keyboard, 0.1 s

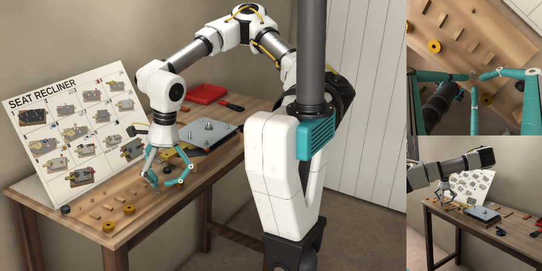R -113 699 1076, -10 99 -7, 43 11 90, 26, tips 0 -19 168, 17 10 167, -16 10 167. Base. Camera 708, 0 44 90, 100 -1 0

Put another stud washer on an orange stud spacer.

> a1 f6 s1
